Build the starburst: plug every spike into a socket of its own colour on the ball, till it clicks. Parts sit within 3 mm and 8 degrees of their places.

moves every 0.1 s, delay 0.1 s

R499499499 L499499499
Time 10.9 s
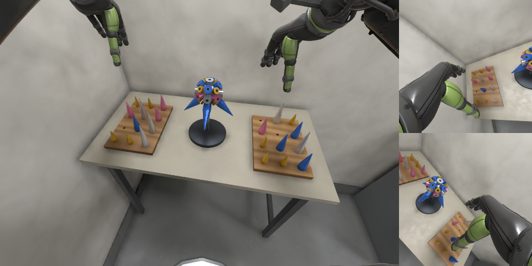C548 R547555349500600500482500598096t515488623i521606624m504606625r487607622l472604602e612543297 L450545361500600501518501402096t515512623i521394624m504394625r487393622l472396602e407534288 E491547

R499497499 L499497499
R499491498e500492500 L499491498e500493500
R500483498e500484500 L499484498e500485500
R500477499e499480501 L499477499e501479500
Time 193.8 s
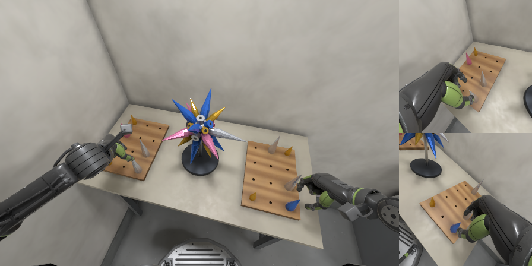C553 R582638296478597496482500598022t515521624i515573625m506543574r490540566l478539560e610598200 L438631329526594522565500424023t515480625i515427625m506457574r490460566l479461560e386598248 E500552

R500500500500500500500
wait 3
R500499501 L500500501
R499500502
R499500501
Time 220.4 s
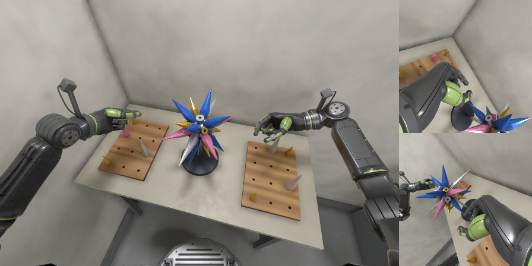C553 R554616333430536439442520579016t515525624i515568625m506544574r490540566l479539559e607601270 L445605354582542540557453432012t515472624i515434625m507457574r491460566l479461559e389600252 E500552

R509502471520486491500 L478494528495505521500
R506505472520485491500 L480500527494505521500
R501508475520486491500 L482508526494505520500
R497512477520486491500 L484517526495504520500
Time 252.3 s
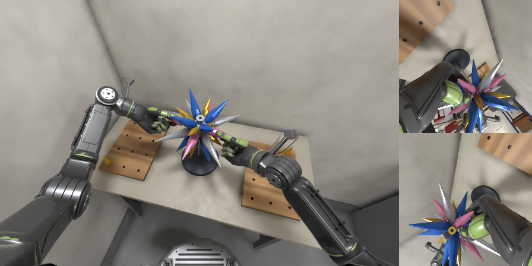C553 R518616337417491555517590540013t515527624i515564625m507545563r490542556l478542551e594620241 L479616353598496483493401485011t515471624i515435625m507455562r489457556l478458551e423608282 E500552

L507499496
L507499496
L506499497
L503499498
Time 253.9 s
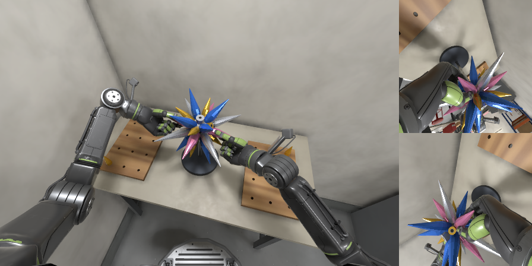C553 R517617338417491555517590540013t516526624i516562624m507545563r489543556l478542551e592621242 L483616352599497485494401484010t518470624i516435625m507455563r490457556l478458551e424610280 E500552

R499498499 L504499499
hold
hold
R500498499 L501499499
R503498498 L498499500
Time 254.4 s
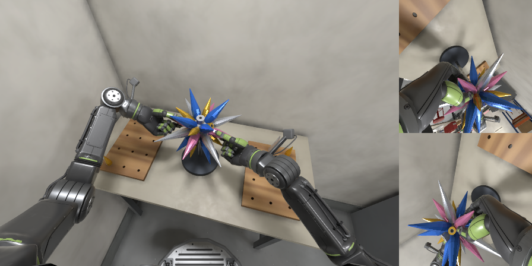C553 R517617337417491555517590540013t516526624i516562624m507545563r489543556l478542551e593621241 L483616351598496483493401485010t517470624i516436625m507455562r490457556l478458551e424609281 E500552

R504498497 L496499501
R505499497 L495499502
R505499497
R505499497
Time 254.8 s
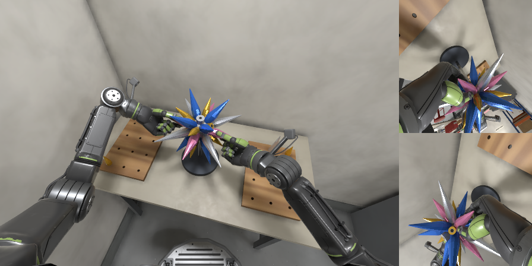C553 R518616337417491555516590540012t516527624i516563625m507545563r489543556l478542551e593621240 L483616351598495482493401485010t516470624i516436625m507455562r490457556l478458551e424609281 E500552

hold
hold
R504500501500496500500t503532487 L496499497500495500500t503467486i505531486
R503500505500491500500 L497499493500491500500
R505500509500487500500t503531488i505471487 L497499489500487500500
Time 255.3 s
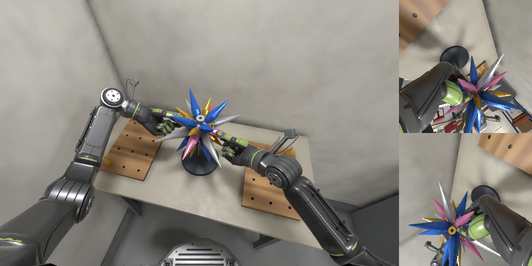C553 R518617337414491551514590541012t515527624i515563625m507545562r489543556l478542551e597618244 L483616351599496487494401485010t517470624i516436625m507455562r490457556l478458551e423611277 E500552

R506499512501484500500e532472531 L496500484500484500500t502469487i505530487
R505499514501483499500e528471533 L497500483500483500500
R505499515501483499500 L498500483500483500500
R504499515500483500500t504532488i504473488 L499500482499483499500
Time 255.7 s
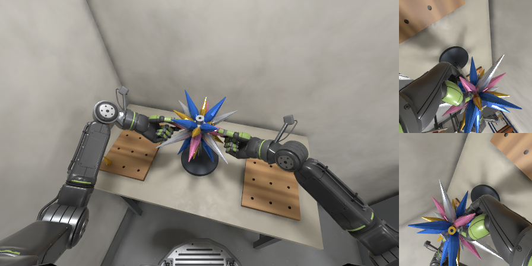C553 R519617341405491529505590543012t515526624i516562625m507545562r489543556l478542551e608607257 L482616347599496511498402483010t518470624i515436625m507455562r490457556l478458551e421619263 E500552

R503499516500483500500 L500499482499483499500
R502499516501483500500 L502499483500483500500
R501498515501483500500 L502499483500483500500t501470487
R499498515501483500500 L503499483499483499500
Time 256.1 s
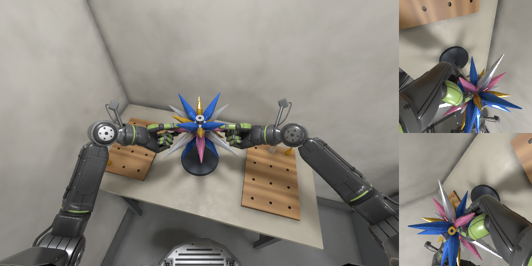C553 R519617345401490507494590542012t515526624i516562625m507545562r489543556l478542551e606605265 L482616343594496533502402482010t517470624i515436625m507455562r490457556l478458551e422623253 E500552

R498498514501483500500 L504499483499483499500
R497498512501485500500 L504499485500485500500
R498498510501489500500 L504499487500489500500
R499498506501494500500 L502499491500494499500
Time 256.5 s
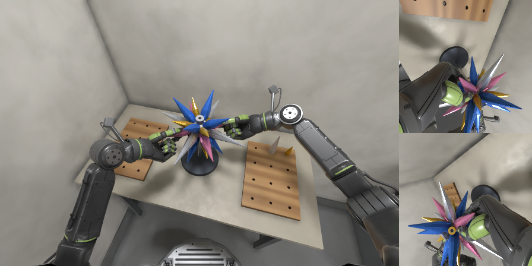C553 R518617350403490480483590540012t515526624i516562625m507545562r489543556l478542551e597602279 L483616337582496557507402484010t517470624i515435625m507455562r490457556l478458551e430627238 E500552

L501499495
hold
hold
R502498502t502517495i502486495 L498499496t500484495i502516495
R505498503t501500500i500499500 L496499495t499500500i500501500
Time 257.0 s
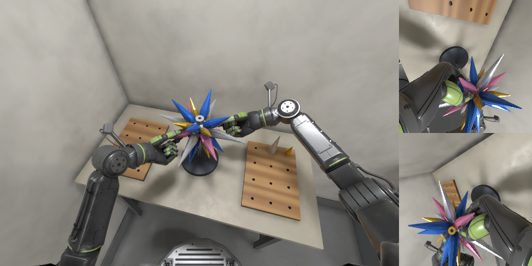C553 R518617350403490476481590539012t515526624i516562625m507545562r489543556l478542551e596602280 L484616336580496560507402484010t517470624i515435625m507455562r490457556l478458551e431628237 E500552

R510498505t500498500i500502500 L492499494t500502500i500498500
R516498507t500496500i500504500 L486499492t500504500i500496500
R526498510t500496500i500505500 L476499489t500507500i500494500m500500502r500501502l500501501
R537497513502499499500m500499504r500498502l500499501 L466500486500500501500t499506500i500497500m500501506r500500504l500502504
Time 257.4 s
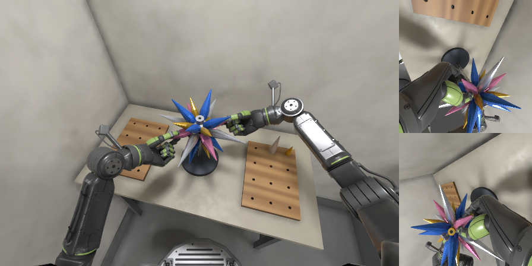C553 R523617353403490477481590540017t516523624i516565625m507545562r489543556l478542551e597600281 L479616334580495560506402484014t517473624i515432625m507455562r490457556l478458551e427627233 E500552

R542492510510496495500t499500500i500503500m500499506r500499504l501498505 L460506488502503508500t499503500r500501504l500501503
R542486504518493492500i499502500m499500507l500498504 L459512492504507515500m499500506r500503504l501501506
R537483499522492490500m499500506r500499507l501498504 L464515497505510519500t499500500m499500506r500502504
R531482496523491490500t500502500i499502501m500500506r501499506l500499505 L471517501505511521500t499499500i500501500m500501506r500501505l501501504
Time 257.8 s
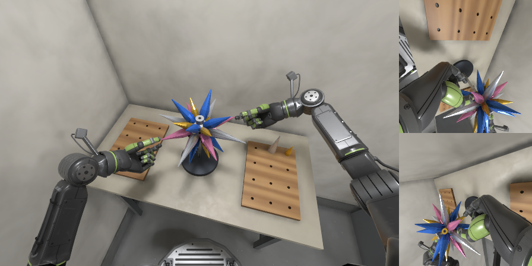C553 R540614357404500470484584551019t515522624i516569625m507544568r490542560l478540554e601596283 L464619330583504556517403481019t516477624i515430625m507456569r490459561l478460555e416623228 E500552

R528483495524491489500t501509498i501494499m500500503r500499504l501499504 L474517504506511522500t500492499i501508499m500501503r500500503l500500501
R528486495524491489500t500502500i500499500m500500503r500500502 L475517504506511523500t500499500i500501500m500500502r500500503l500500501
R528491494522489489500t501512497i501489497m500500499r500500499l501500500e515488493 L475516503505511523500t500489498i501512497m500500499r500500499l500500499
R527497494521488488500t500497501i499502501m500500501r500500501l500500501e513489493 L474515503504511523500t499502500i499497500m500500501r500500501l500500501
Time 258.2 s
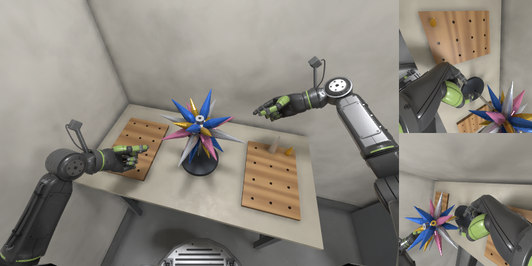C553 R555608355413531462487560579013t515527624i516567625m506543574r490540566l479539559e611589279 L451629330585532541547418467013t516473624i515433625m506456574r490460566l478461559e401615231 E500552

R526503495521488487500e511492492 L473514504503512523500
R524508494521487487500 L474514504503512523500t500506501
R523511494520487487500 L474512504502511522500
R523513494520487486500 L474511504502511522500
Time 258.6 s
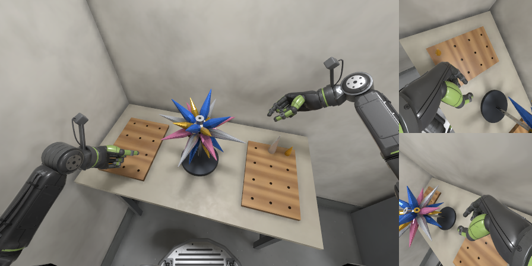C553 R566611354427556461481539590015t515525624i515568626m506543574r490540566l479539560e614587276 L440636332577556530563437455015t515474624i515432625m506457575r490460566l478461560e395610234 E500552

R524516494519486486500 L474509504502511523500
R523519494518485486500 L475508504501511523500
R522524495518485485500 L474506505499511523500
R520528495517485484500 L474504504499511523500
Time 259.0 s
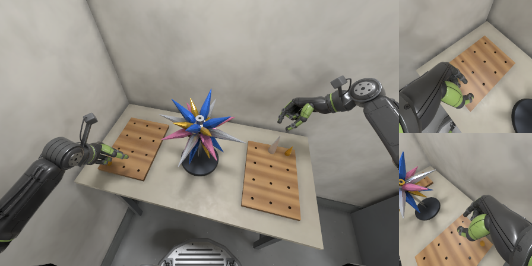C553 R579620352452582469465514592016t515525624i515568626m506543574r490540566l479539560e618587270 L426642333554582517572465441016t515475624i515431625m506457575r490460566l478461560e388602240 E500552

R519531495516484484500 L474502504499510524500
R519533495515484484500 L475501504498510523500
R518533495515485485500 L477500504498509521500
R517529495514486487500 L479501503498508519500
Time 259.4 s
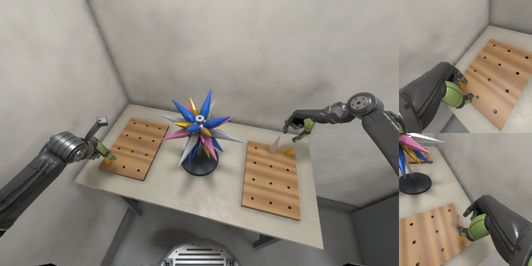C553 R587633351476595481448504585016t515525624i515568626m506543574r490540566l479539560e619588267 L415643335528596509571485431016t515475624i515431625m506457575r490460566l478461560e386599243 E500552

R513521496510490490500 L485500502499506514500
R508514497507494493500 L490500500499504509500
R503506498504497496500 L495500499499502505500
hold
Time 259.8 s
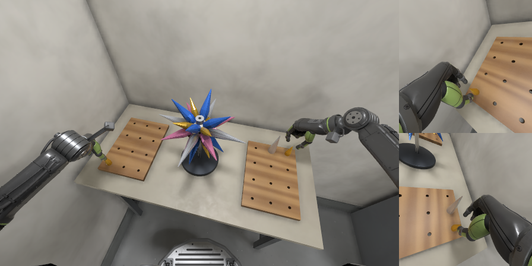C553 R594645350494600495435500576016t515525624i515568626m506543574r490540566l479539560e620590262 L407644336506600504566499425016t515475624i515431625m506457575r490460566l478461560e385597246 E500552

L500499500
hold
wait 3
R499498500
hold
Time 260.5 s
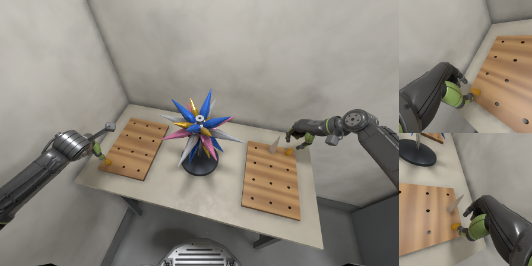C553 R594644350495600495435500576016t515525624i515568626m506543574r490540566l479539560e620590262 L407644336505600504566499425016t515475624i515431625m506457575r490460566l478461560e385597246 E500552

R499499499
hold
hold
R501506499 L500507499e500500500
R503515499 L500515500
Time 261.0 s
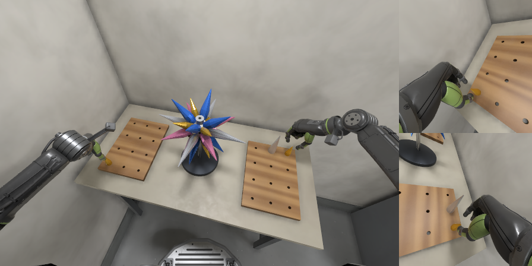C553 R594645350495600495435500576016t515525624i515568626m506543574r490540566l479539560e620591262 L407645336505600504566499425016t515475624i515431625m506457575r490460566l478461560e385597246 E500552

R502522499 L499521500
R501525499t500506500i500494500 L500525499t500495500i500504500
R501521499 L500521499
R500514499i501493500 L500514499t500495500i500504500
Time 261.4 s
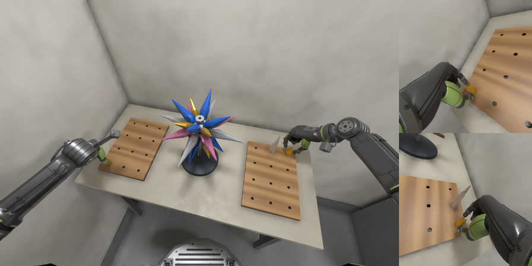C553 R595656350495600495435500576010t515529624i515564626m506543574r490540566l479539560e616595263 L407655336505600503566499425012t515472624i515434625m506457575r490460566l478461560e387600245 E500552

R500506498t500505500i501493500 L500506499501500500500t500496500i501504500
Ri501494500 Lt500497500i501504500
R500499499t500502499i500496499 Lt500497500i501504500
Rt500507498i501492497m500500498r500500498l500501498 Lt500499500i500502500
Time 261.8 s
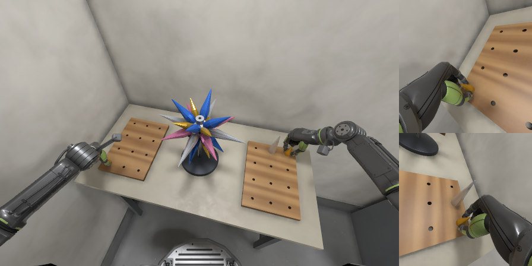C553 R595657350495600495435500576007t515530625i516560626m506543574r490540566l479539560e616595263 L407657336505600504566500425007t515469624i516438626m506457575r490460566l478461560e388601245 E500552

Rt501513496i502488495m500500497r500500497l501500497 Lt500496499i500504499m500500499r500500499l501500499
Rt501514496m500500497l501501497 Lt501491497i501508497m500500497r500500497l501500497
R500498499t501515496i502487496m500500497r500500497l501501497 L500498499t501488496i502512496
R500493499m500500497r500500497 L500489499m500500497r500500497l501500497
R500487500m500500497l500500498 L500480499500500499500t501489497m500500497r500500497l501500497
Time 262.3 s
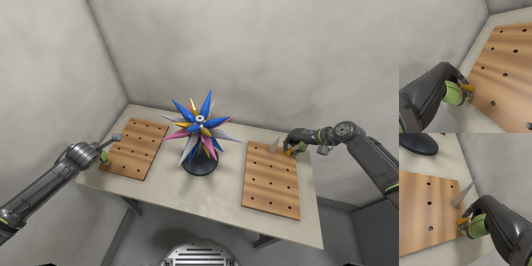C553 R595657350495600495435500576005t515531624i516560625m506544571r490540563l479540556e616595263 L407657336505600504566500425005t516467624i516439625m506456572r490460564l479461558e388601245 E500552

R500479500m500500497r500500497l500500498 L504473499500499493500m500500497
R500472499 L507472499500497485500m500500497r500500497l500500498
R499465499500500501500m500500497r500501497l500501498e511484499 L511480497500496479500m500500497r500500497l500500498
R496460498499501502500 L514491496500495475500
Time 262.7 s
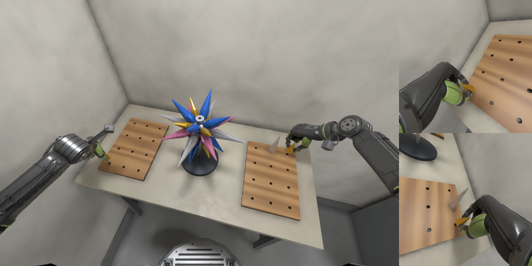C553 R595647350495600495435500576005t515532624i516560626m506544567r490540559l479540554e620590262 L410646336520598505567490427004t516467624i516439625m507456568r490460560l479461554e384597244 E500552

R486462495498502505500t502513496m500500497r500501498l500501498 L515497496501495473500m500500497r500499498l500499498e496497489
R475468492497504509500 L515497497501495472500
R468474490496505512500m500501498r500501498 L515497497501494472500m500500497r500499498
R465478489496506513500 L516498496500494473500
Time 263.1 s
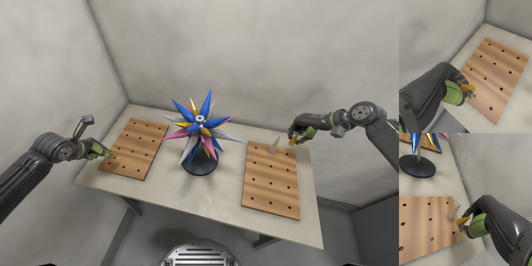C553 R588634348487599493437498578005t515532624i516560626m507544564r490541557l478541552e623587261 L417644335553584509564467431004t516467624i516439625m507456565r490459558l479460552e383596240 E500552

R464480490495506513500 L517498496500495473500m500499498r499499499l500499499
R463479492495505514500 L519498496501495473500
R463479495494505514500 L522498497501495473500
R462479497493505514500 L526498497500495473500r500498499
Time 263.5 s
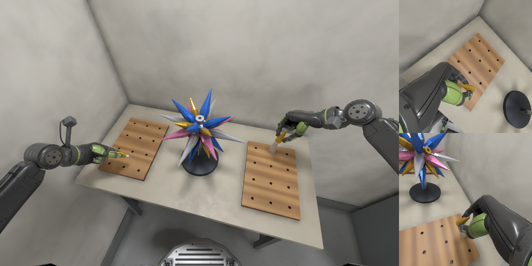C553 R570623344465593487446492584006t515532624i516560626m507545563r490542556l478541551e622588260 L427642334584552516549441435005t516467624i516439625m507455563r490459557l478459551e387602233 E500552

R462479500493504513500 L532497498500495473500
R463480502493504513500 L537496498501495473500
R463479505493504514500 L540496498501495473500
R463479507492503514500 L542495499501495473500
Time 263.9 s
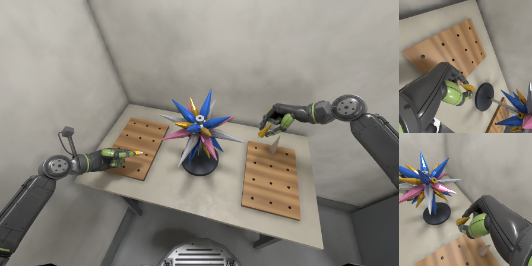C553 R552614344446582480454492588006t515532624i516560626m507545563r490542556l478541551e617592265 L443639334596513524526427437005t516467624i516439625m507455563r490457556l478459551e398612230 E500552

R463480510491502513500 L543495499501494473500
R464481512491502513500 L543496499500494473500
R465482514491502512500 L543496499500495473500
R467483514491502511500 L543495499501495473500
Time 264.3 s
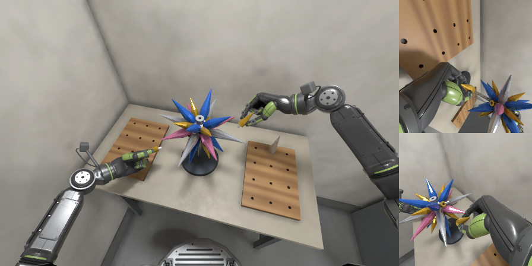C553 R535605348430566472459495591006t515532624i516560626m507545563r490542556l478541551e608596276 L461636335591473532499422437005t516467624i516439625m507455563r490457556l478459551e417623227 E500552

R472487512493501510500 L541494499501495475500
R478492508495501507500 L537494500501496479500e535509499
R483497503497501504500 L528493501500498486500e515504503
R488500500499501502500 L518493501500499492500e504501504
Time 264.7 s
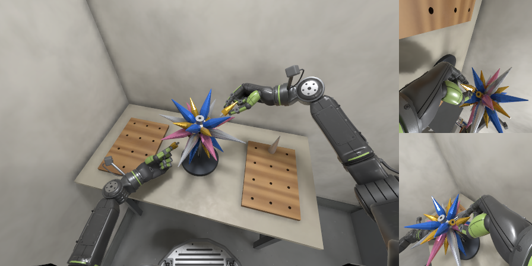C553 R523600353422553466460500592006t515532624i516560626m507545563r490542556l478541551e600598281 L478633336574443536476428435005t516467624i516439625m507455563r490457556l478459551e433628226 E500552

R493500498 L509495500e500500503
Le499500502
R500500499
hold
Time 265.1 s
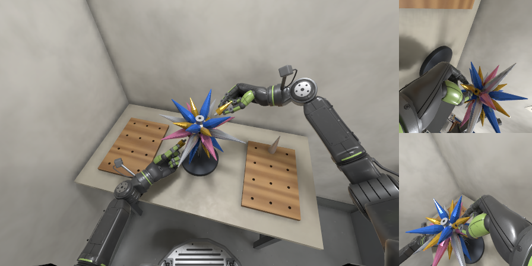C553 R521601353421552467461500592006t515532624i516560626m507545563r490542556l478541551e600598281 L481632336571440537473429435005t516467624i516439625m507455563r490457556l478459551e433628227 E500552

L500499500
R497503497500501500500 L502495502
R494507496501502501500 L504492503500501501500
R493506496 L505492502
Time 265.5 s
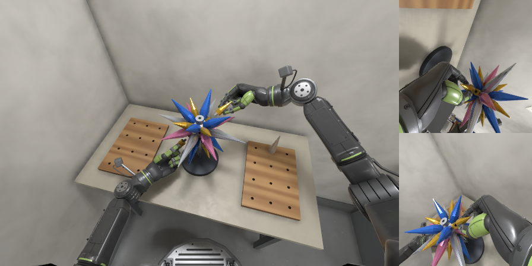C553 R521601353421552467462500592006t515532624i516560626m507545563r490542556l478541551e600599281 L482631337571440537474429435005t516467624i516439625m507455563r490457556l478459551e433628227 E500552

R494503497 L505495501
R495503497 L504495501
R495503497 L504495501
R494503497e500499501 L505495501
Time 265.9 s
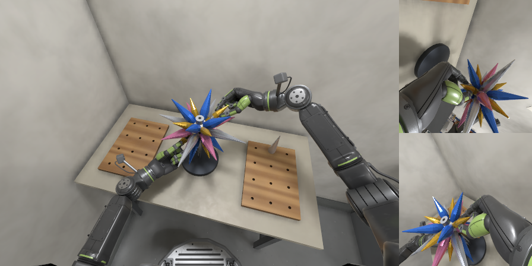C553 R518604351420551468463499593006t515532624i516560626m507545563r490542556l478541551e599601279 L484628338572440536474429435005t516467624i516439625m507455563r490457556l478459551e432628229 E500552

R494503497 L505496501
L503497500
hold
hold
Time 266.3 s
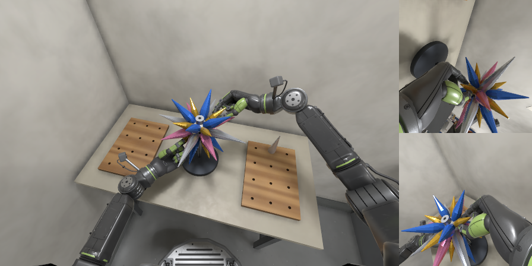C553 R516606351420551468463499593006t516532624i516560626m507545563r490542556l478541551e599601279 L486627339572440536474429435005t516467624i516439625m507455563r490457556l478459551e432628230 E500552

L499499499
R499499499t502517495i502484494r500501500 Lt502486495i502514495
R497500498t503526490i504475489 L501497500t503476491i503523491m500500501r500500501
R496502497t504530487i506470485 L504496501t504472488i505527487
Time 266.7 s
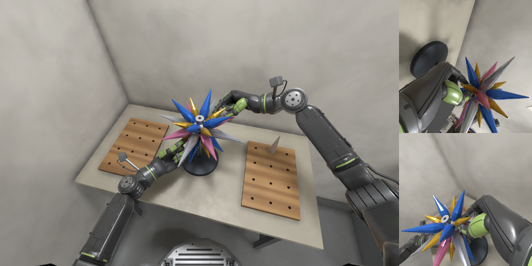C553 R516606351420551469463499593005t516532624i516559626m507545563r490543556l478541551e599601279 L486627339572441536474429435004t516467624i515439625m507455563r490457556l478459551e432628230 E500552

R494504496t504532486i506470485 L506494502t504472488i506528487
R491506495 L509492502m500500499r500500499
R489508494t504531487 L511490503
R487510494t503531487i506469485 L513488504t502471488
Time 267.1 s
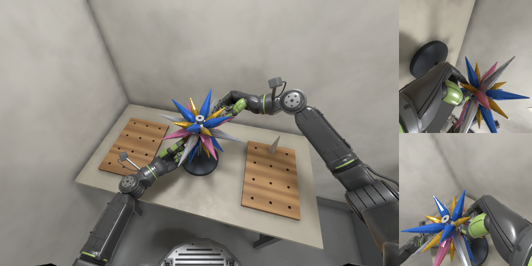C553 R516606351420551470464498593005t516532624i516559625m507545563r490543556l478541551e599601280 L487627339572441537474428435004t516467624i516440624m507455563r490457556l478459551e432628231 E500552

R486510493 L513488504
L512489504
R491506495 L507492502
R496503497 L503496500
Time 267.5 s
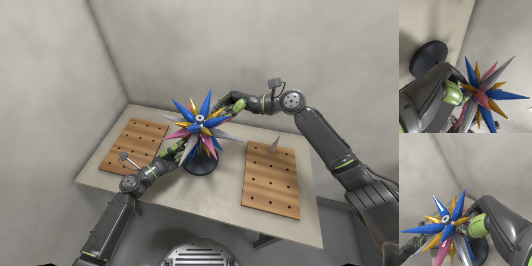C553 R516606351420551470463498593005t515532624i516559626m507545563r490543556l478541551e599601280 L487627339572441537474428435004t516467624i516440624m507455562r490457556l478459551e432628231 E500552

R496502497 L502496500
R496502497 L502496500501500500500
hold
hold
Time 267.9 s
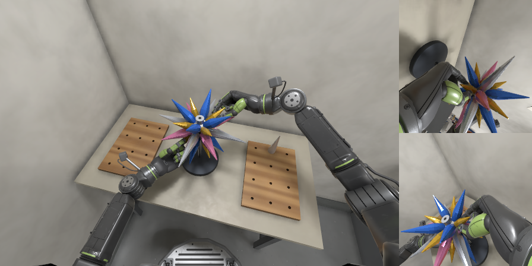C553 R516606351420551469463499593005t516532624i516559626m507545563r490543556l478541551e599601280 L487627339572441537474429435004t515467624i516440624m507455562r490457556l478459551e432628230 E500552

R499500498 L500498500
R501498499 L498500499
R502497500 L496501498
R503496500 L495502498
hold
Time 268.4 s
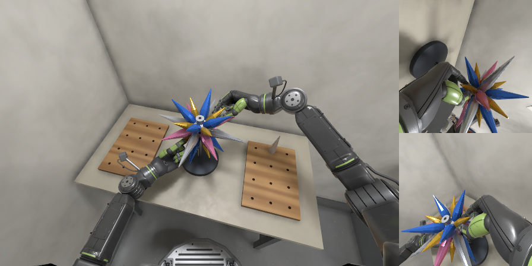C553 R516606351420551468462499593004t516533624i516559626m507545563r490543556l478541551e599601279 L486627339572440536474429435003t515466624i516439625m507455562r490457556l478459551e432628230 E500552

L496502498
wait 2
R505495501t501516495i502483494 L495503498t502486495i503515495
R507494502t500501500i500499500 L493504497t500501500i500501500
R510491504t500497500i500502500 L491506496t500502500i500498500
R514490505t500495500i500504500 L490506495t500505500i499495500
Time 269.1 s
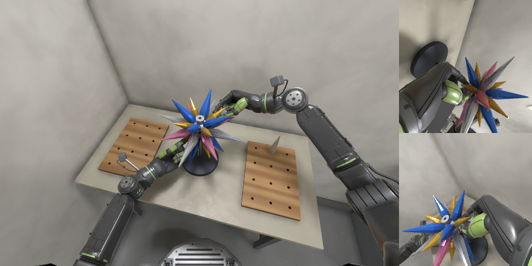C553 R517605351420551468462499593004t515533624i515560626m507545563r490543556l478541551e599600279 L485628338572440536474429435003t515466624i516439625m507455562r490457556l478459551e432628229 E500552

R525491506501498497500t500493500i500508500m500500502r500499502l500499501 L486508493
R537494507503497494500t500496500i500506500m500500504r500498504l500499504 L479509492t500505500i500498500m500501504r500500503l500500502
R545507504506494490500i500503499m500499504r500499503l500499503 L470503490i500499500r500501504l500501503
R549522500509492485500m500499507r500499507l501499506 L462494489m500501508r500502507l501502506
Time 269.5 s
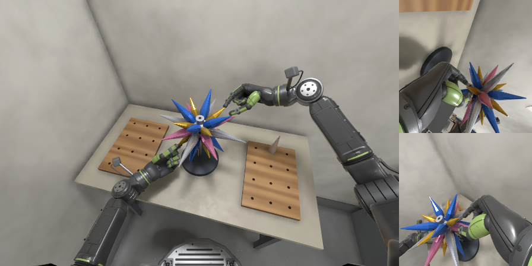C553 R528602354423556468461498592013t515527624i516566626m507545565r490542558l478540553e603596280 L479631336572441536474429435010t515471624i515435625m507456563r490457556l478459551e431628227 E500552

R550528498510491483500m500500504l501499504 L458485489m500500505
R549529497510491483500t499494500i499506500m500501504l501499504 L458479491t500507500i500493500r500500503l500500503
R549530497510491483500m500500502 L459478491t500518500i500482500m499500502r500500502l500500502
R549530497509491483500t500495500m500500502r500500501 L461479491i500483500m499501503r500500502l500500502
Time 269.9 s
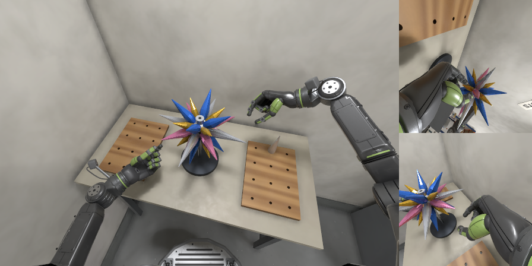C553 R554616355446578470447496585018t515524624i515570625m507544571r490541565l479539559e610592277 L459625331572441536474429435017t515476624i515431625m507457570r490459563l478460557e418623220 E500552

R546529497509491484500i500502500m500500502 L466481493t500512500m500500504e477488493
R541526498509492485500 L472484494e481490495
R531519498506494488500t500499500m500500502 L480488495r500501501
R520512498504496492500 L487492497
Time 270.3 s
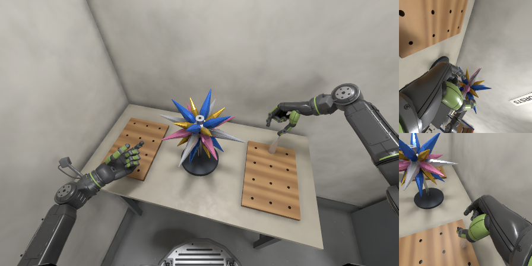C553 R574629354469592475436499577022t515521624i515573625m507544573r490541566l479539559e613590275 L445617328572441536474429435039t515491624i515416625m506457574r490459565l478461559e410618217 E500552

R510505499 L493496498
R503501499
hold
hold
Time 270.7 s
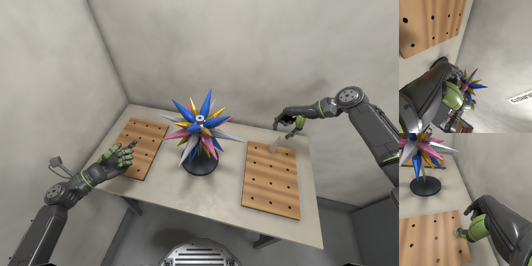C553 R579631354474594477434500575023t515521624i515573625m507544574r490541566l479539559e613589275 L443616327572441536474429435040t515491624i515416625m507457574r490460566l478461559e409618217 E500552

R499507499
R500518499
R500531499
R499539499
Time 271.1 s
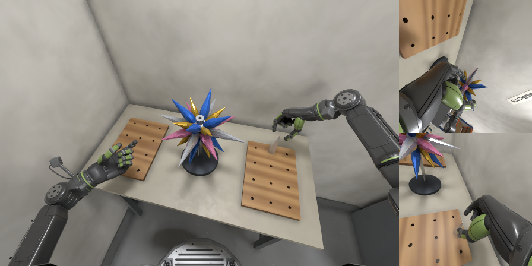C553 R579637354474594477434500575023t515521624i515573625m507544574r490541566l479539559e611592275 L443616327572440536474429435040t515491624i515416625m507457574r490460566l478461559e409618217 E500552

R499540499
R499536499t500505500i500496500 L500499499
R500526499
R500515499i500496500
